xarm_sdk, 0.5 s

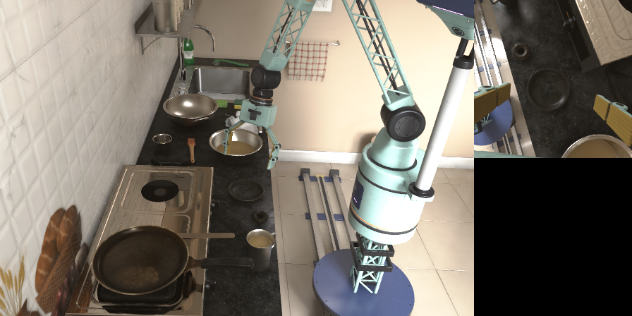R 610 45 143, 15 23 -96, 90 -43 4, 176. Base. Camera 661 1489 1083, 0 -84 -54, -100 -2 4
arm.set_servo_cartesian([610.1, 44.6, 143.4, 177.9, -16.0, 64.8])
arm.set_gripper_position(850)
base.move(0.0, 0.0, 0.0)

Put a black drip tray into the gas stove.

arm.set_servo_cartesian([604.6, 41.4, 80.5, 180.3, -11.1, 79.9])
